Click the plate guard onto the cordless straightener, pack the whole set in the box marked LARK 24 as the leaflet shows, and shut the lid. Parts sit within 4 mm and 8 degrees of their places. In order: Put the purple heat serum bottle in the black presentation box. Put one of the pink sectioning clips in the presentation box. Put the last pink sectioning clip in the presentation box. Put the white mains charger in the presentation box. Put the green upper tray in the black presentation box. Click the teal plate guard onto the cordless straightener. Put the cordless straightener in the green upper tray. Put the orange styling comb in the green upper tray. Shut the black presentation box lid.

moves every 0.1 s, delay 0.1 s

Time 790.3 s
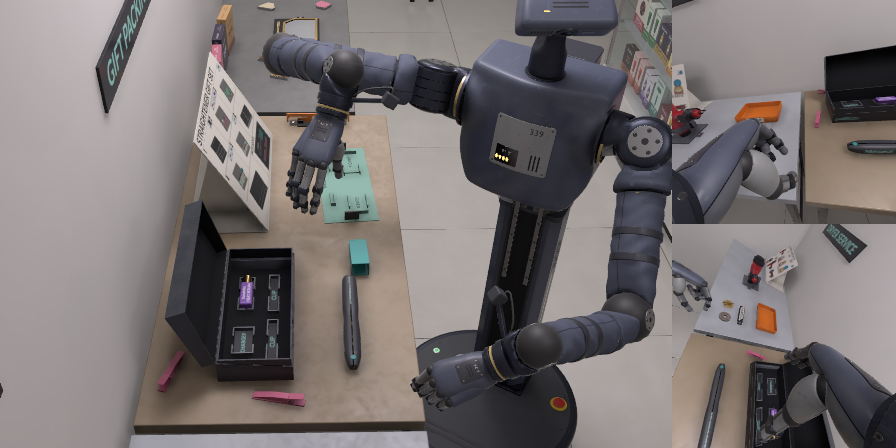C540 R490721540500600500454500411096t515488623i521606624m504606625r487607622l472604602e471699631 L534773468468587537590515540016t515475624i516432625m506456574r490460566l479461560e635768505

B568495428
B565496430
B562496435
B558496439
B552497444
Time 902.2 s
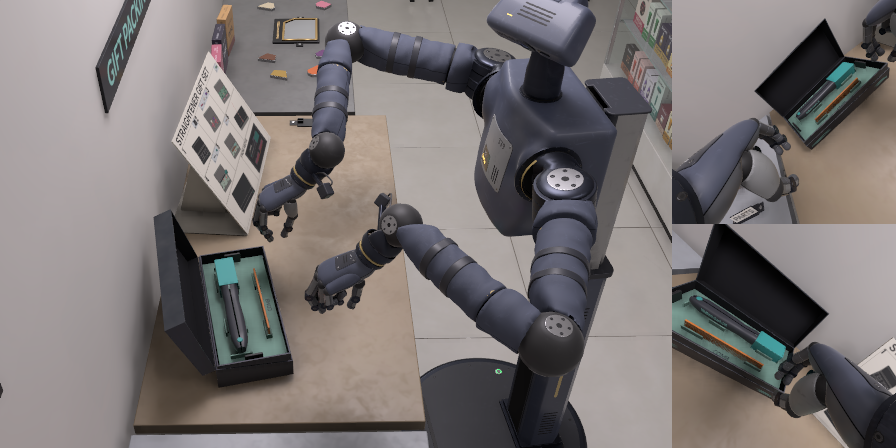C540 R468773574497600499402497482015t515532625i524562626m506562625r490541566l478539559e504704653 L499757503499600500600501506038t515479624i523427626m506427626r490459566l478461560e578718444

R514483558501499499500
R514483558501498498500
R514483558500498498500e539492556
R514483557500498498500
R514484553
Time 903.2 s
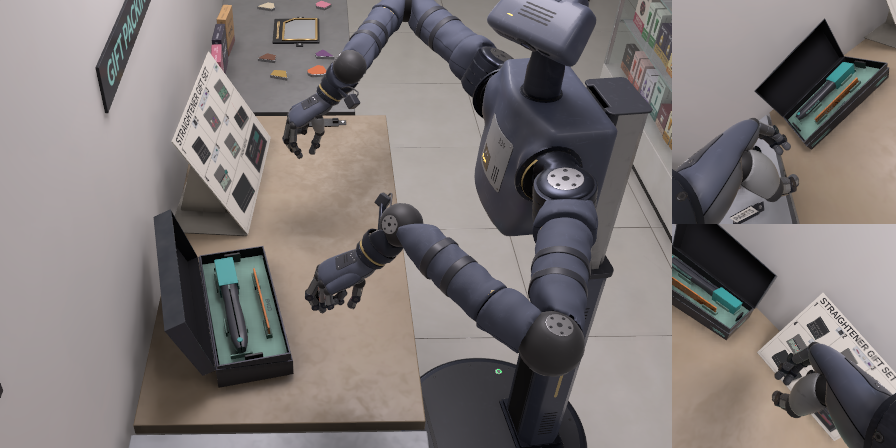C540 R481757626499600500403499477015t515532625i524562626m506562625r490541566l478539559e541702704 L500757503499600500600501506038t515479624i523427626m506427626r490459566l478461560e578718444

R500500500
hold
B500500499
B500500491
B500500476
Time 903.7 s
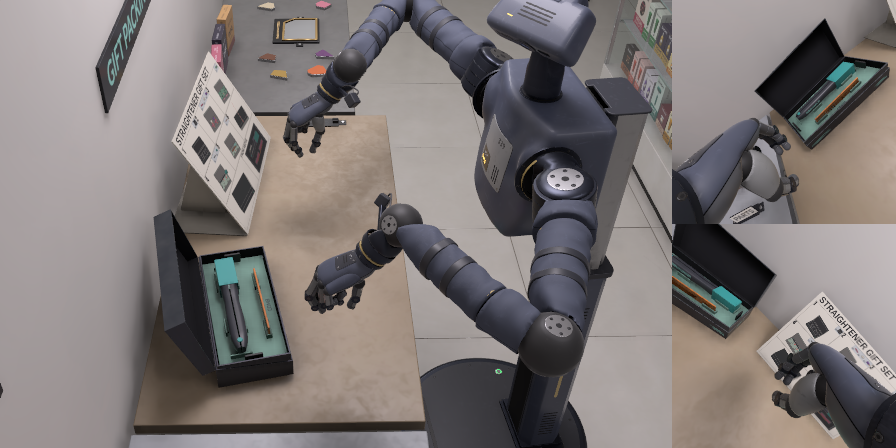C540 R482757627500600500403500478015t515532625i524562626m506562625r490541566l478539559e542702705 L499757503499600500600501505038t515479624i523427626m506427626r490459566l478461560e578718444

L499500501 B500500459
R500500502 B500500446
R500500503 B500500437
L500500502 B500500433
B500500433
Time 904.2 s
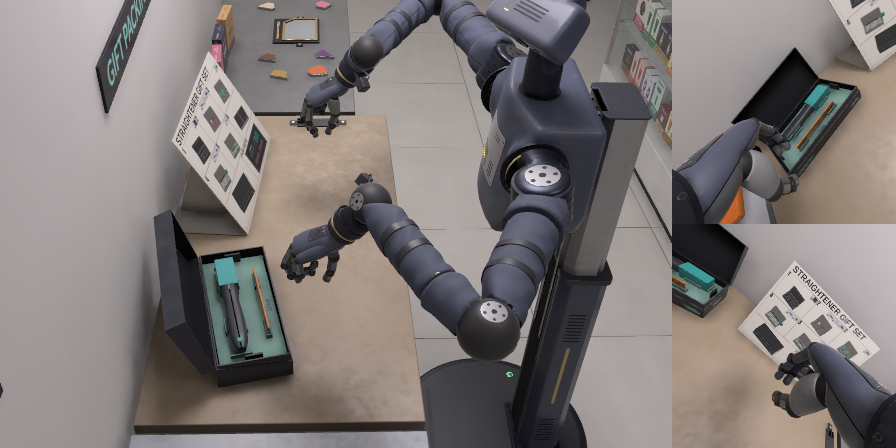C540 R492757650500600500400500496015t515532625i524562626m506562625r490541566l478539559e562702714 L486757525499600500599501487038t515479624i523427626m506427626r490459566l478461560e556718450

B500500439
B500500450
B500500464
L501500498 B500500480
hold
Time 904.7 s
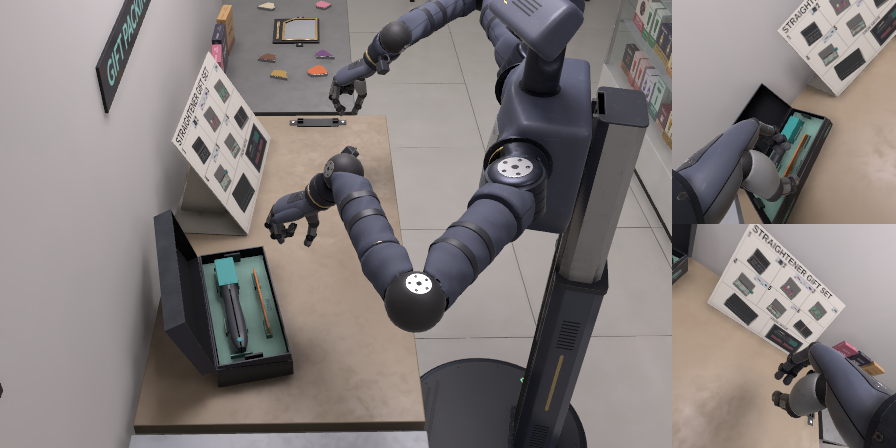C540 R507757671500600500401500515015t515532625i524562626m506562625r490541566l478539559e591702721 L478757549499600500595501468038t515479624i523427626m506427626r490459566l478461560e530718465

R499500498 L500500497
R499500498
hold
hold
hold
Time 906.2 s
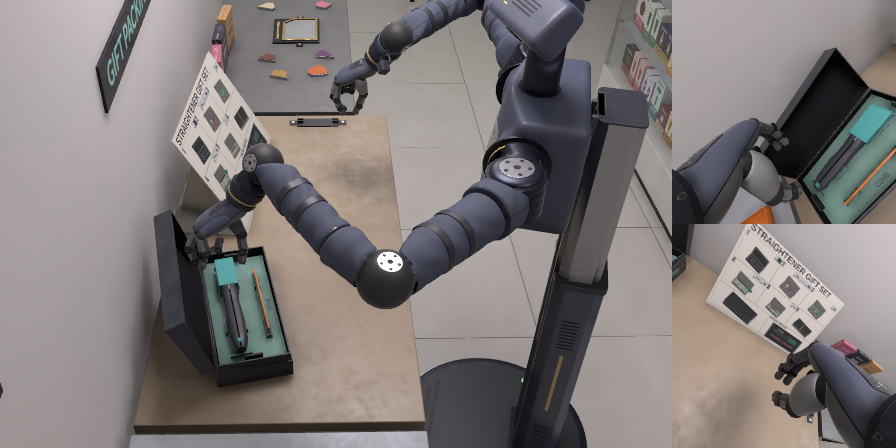C540 R507757671500600500401500515015t515532625i524562626m506562625r490541566l478539559e592702721 L443750522510597478600491504058t515490624i523417626m506417626r490459566l478461560e519715474

L456499469491488499500e479495527
L462504473493490499500e481497526
L475512482495493500500
L488517490497497500500
L496513496
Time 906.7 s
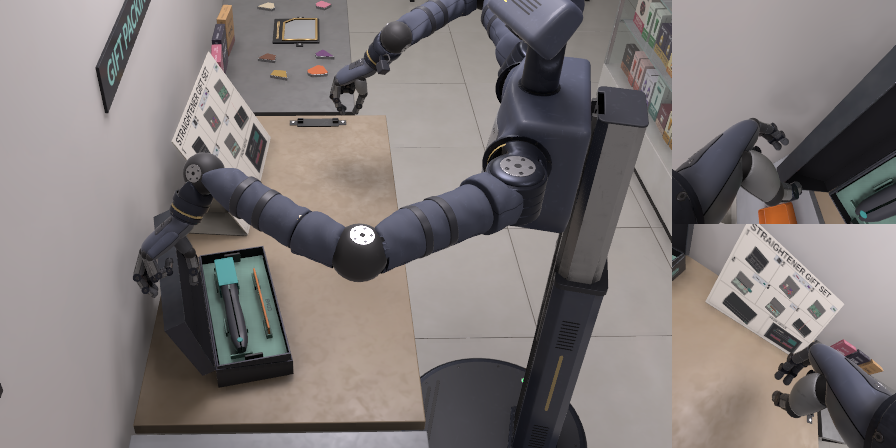C540 R507757671500600500401500515015t515532625i524562626m506562625r490541566l478539559e592702721 L424752508518594470597489523058t515490624i523417626m506417626r490459566l478461560e509713487

hold
hold
hold
hold
L500507500500499501500
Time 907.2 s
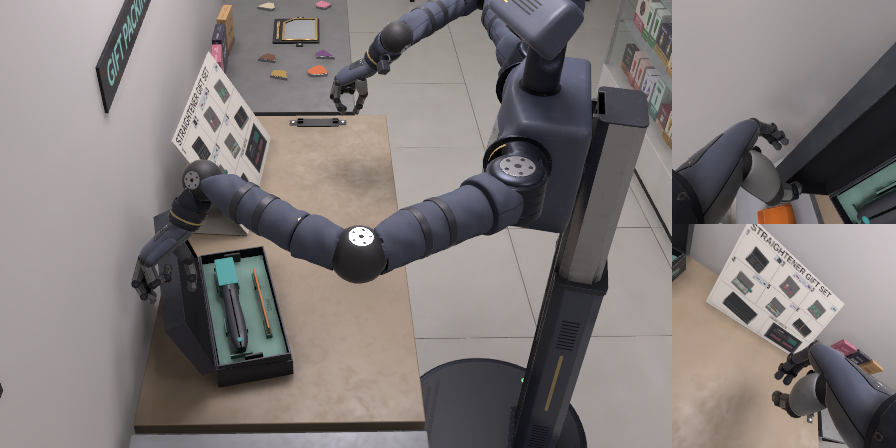C540 R507757671500600500401500515015t515532625i524562626m506562625r490541566l478539559e592702721 L424754507518593469597489523058t515490624i523417626m506417626r490459566l478461560e508714488

L500513500
L501517500
L503518501
L511512503499500503500
L521503506499500506500
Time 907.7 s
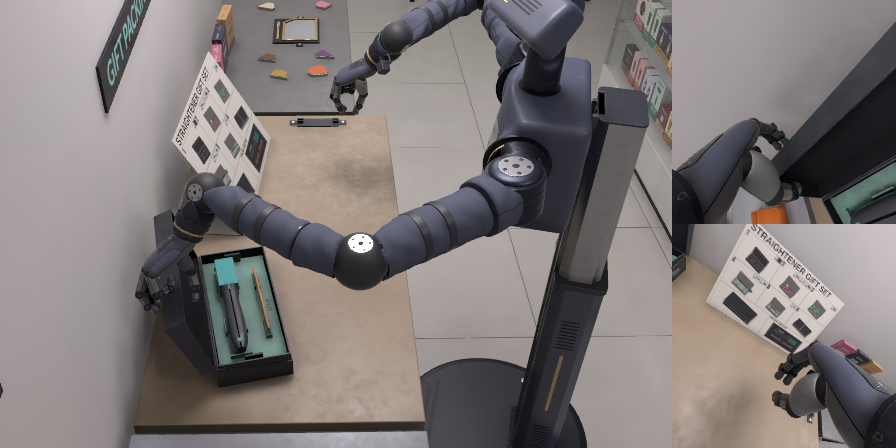C540 R507757671500600500401500515015t515532625i524562626m506562625r490541566l478539559e592702721 L424762508517594469597491524058t515490624i523417626m506417626r490459566l478461560e509717487

L528498506498500507500
L530496506498500508500
L530498507498500510500
L529501507497500510500t500501500i500499500e516501482
L529503507497500510500e514500485
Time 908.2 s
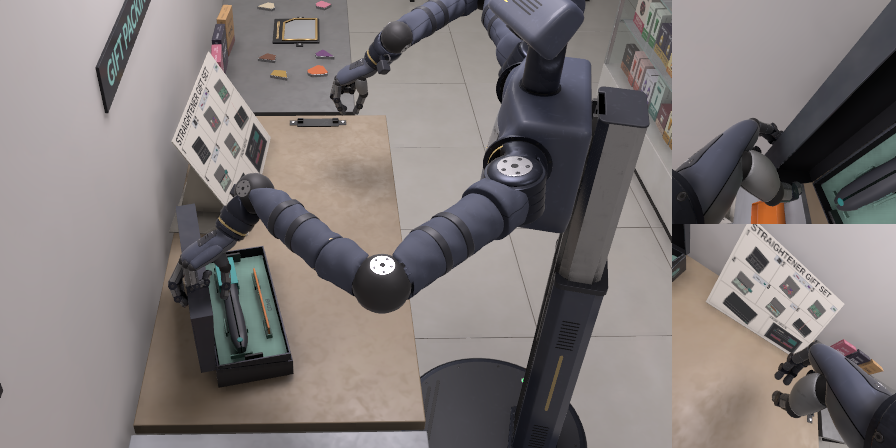C540 R507757671500600500401500515015t515532625i524562626m506562625r490541566l478539559e592702721 L439761511501594465597508524058t515490624i523417626m506416626r490459566l478461560e517719476

L529505508498500510500t500502500i500498500m500498500e513502487
L528509507498500510500
L527513506497500510500t500503500i500497500m500496500
L525516506497500510500t500503500
L522519506498499510500t500504500i500496500m500496500
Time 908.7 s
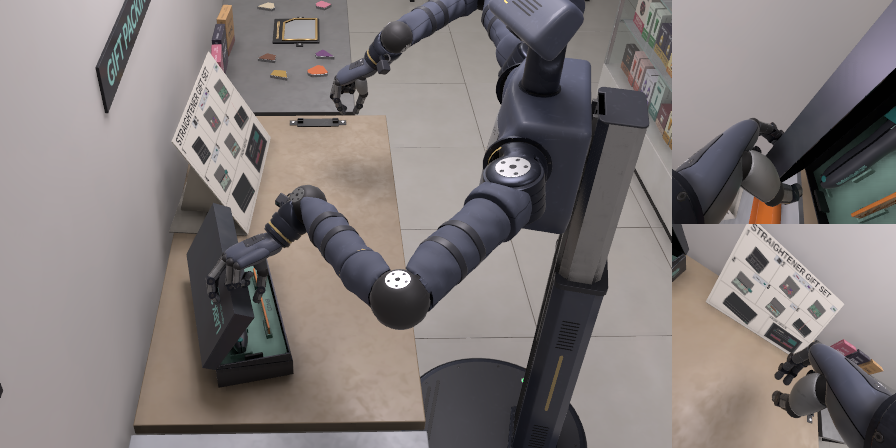C540 R507757671500600500401500515015t515532625i524562626m506562625r490541566l478539559e592702721 L453766515482590460593529523064t515492624i524414626m506413626r490459566l478461560e524721469

L518522504498499509500t500504500i500496500m500497500
L515524503498500508500t500504500i500496500m500496500
L511521503498500506500t500504500i500497500
L508518502498500504500t500504500i500497500m500496500
L505516502499500504500
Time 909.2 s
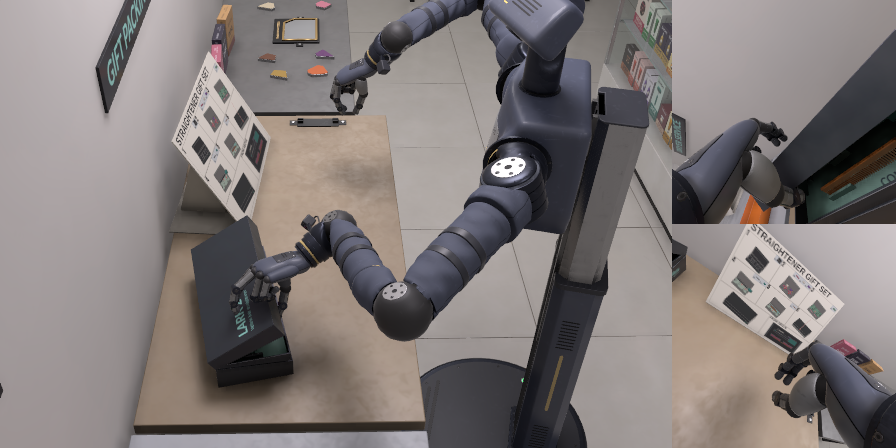C540 R507757671500600500401500515015t515532625i524562626m506562625r490541566l478539559e592702721 L461777517469585457587543522076t515499624i524408626m506408626r490459566l478461560e526727469

L504514502499500503500t500502500i500498500e497504503
L506513501499500502500
L507511501t501500500
L509510502
L509509502
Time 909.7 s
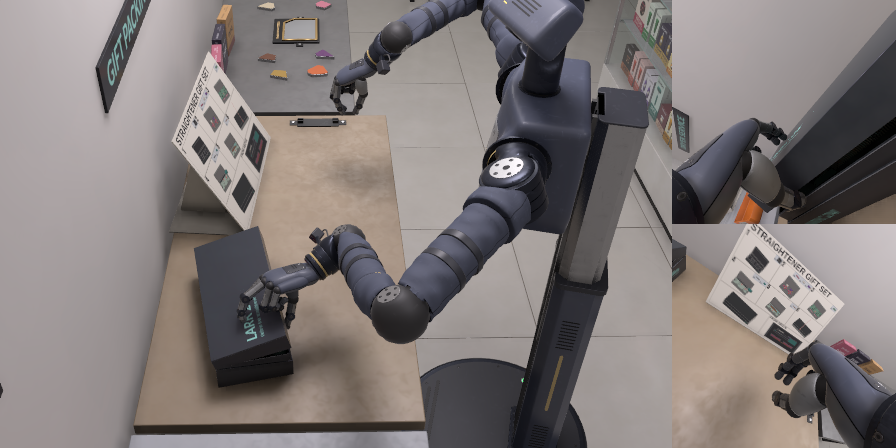C540 R507757671500600500401500515015t515532625i524562626m506562625r490541566l478539559e592702721 L465784518465583456585547521082t515502624i524406626m507406626r490459566l478461560e525730470

L510509503t500499500
L509507503t500498500
L505503501
L502501500
hold
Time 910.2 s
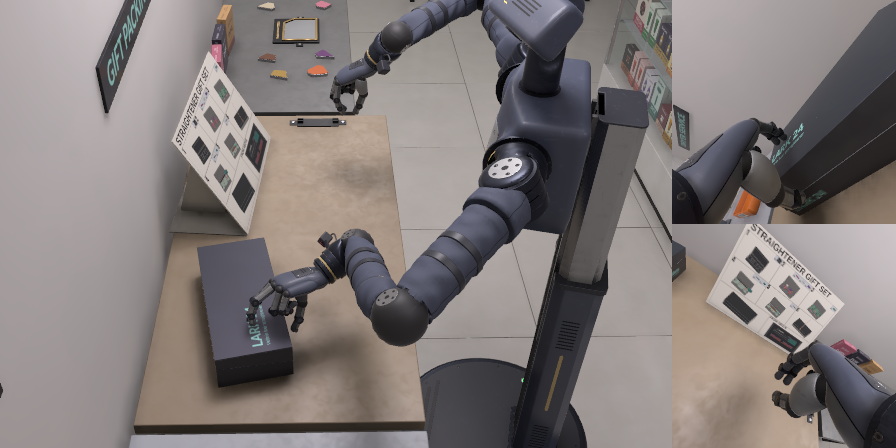C540 R507757671500600500401500515015t515532625i524562626m506562625r490541566l478539559e592702721 L469787519465583456586547521080t516500624i524406626m507406626r490459566l478461560e525733471

hold
L500490500
L501480502501502499500t499504500i500496499m500496499
L503474509504507496500t500512499i500491500m500488500
L506472517507512493500t500511499
L508472524510517489500i500495500
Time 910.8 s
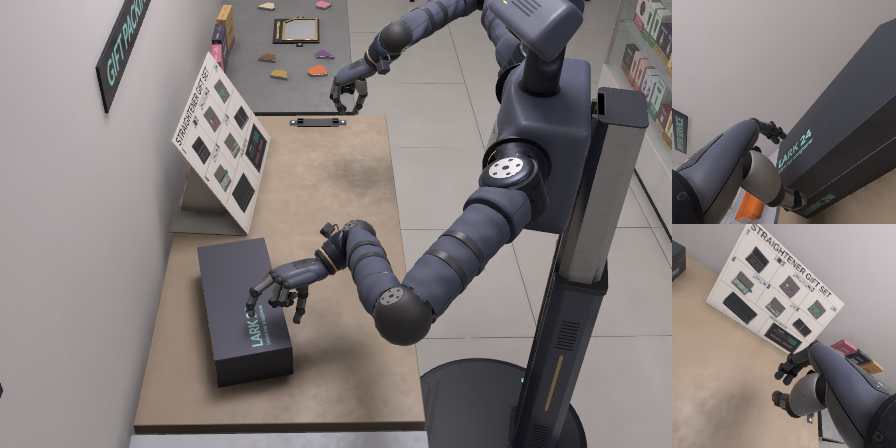C540 R507757671500600500401500515015t515532625i524562626m506562625r490541566l478539559e592702721 L469780521465585460588544518089t515506624i524401625m507401625r490459566l478461560e527729469

L508473529511521486500i500496499
L508473532511522484500
L508474533511521483500e505481494
L508475532510519483500
L507476530508518484500
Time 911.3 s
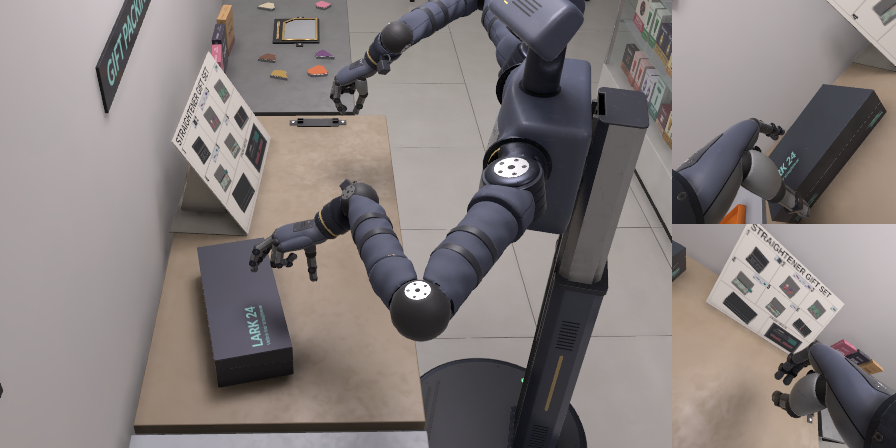C540 R507757670500600500401500515015t515532625i524562626m506562625r490541566l478539559e592702721 L474766537480597488598519490096t515512623i524394624m507394626r490459566l478461560e532719463

L505481525506514487500
L503486517504510491500
L502493509502505495500
L501498503501502498500
hold
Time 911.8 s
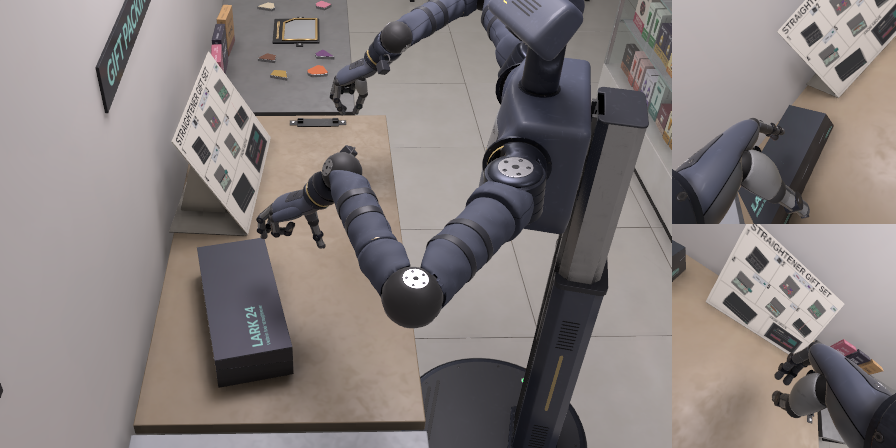C540 R507757671500600500401500515015t515532625i524562626m506562625r490541566l478539559e592702721 L477757549499600499595500469096t515512623i524394624m507394626r490459566l478461560e529716465

hold
hold
hold
hold
hold
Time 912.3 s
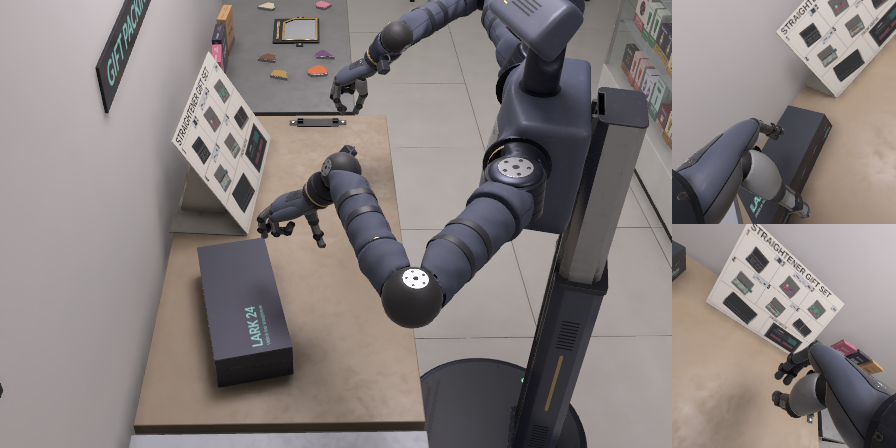C540 R507757671500600500401500515015t515532625i524562626m506562625r490541566l478539559e592702721 L477757549500600500595500468096t515512623i524394624m507394626r490459566l478461560e529716465

hold
hold
hold
hold
hold
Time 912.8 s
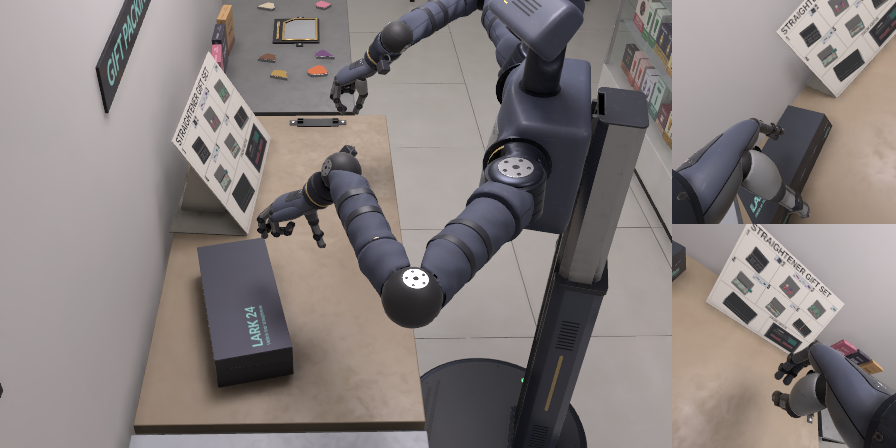C540 R507757671500600500401500515015t515532625i524562626m506562625r490541566l478539559e592702721 L477757549500600500595500468096t515512623i524394624m507394626r490459566l478461560e529716465

done
